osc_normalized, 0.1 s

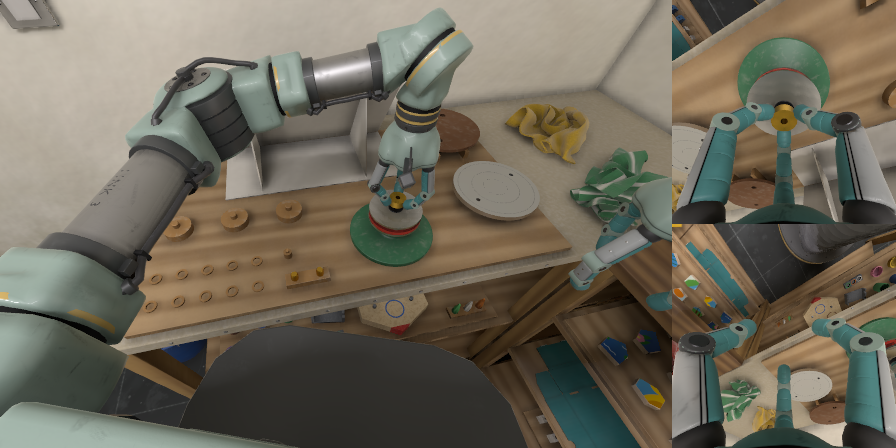R 325 -297 1048, 0 0 -100, 66 75 0, 72, tips 0 -43 146, 38 22 146, -38 22 146. L 496 -50 975, 0 0 -100, -43 90 0, 25, tips 0 21 146, 18 -10 147, -17 -10 147. Base. Head 8 50. Camera 102 8 1356, 63 9 -77, 14 -99 0

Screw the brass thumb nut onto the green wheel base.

[0.000, 0.000, 0.000, 0.000, 0.000, 0.000, -0.01, 0.000, 0.000, 0.000, 0.000, 0.000, 0.000, 0.000, 0.000, 0.000, 0.000, 0.000, -0.012, 0.000, 0.000, 0.000, 0.86, 0.000, 0.000, 0.000, 0.000, 0.000, 0.000, 0.000, 0.000, 0.000, 0.000, 0.000, 0.000, 0.000, 0.000]
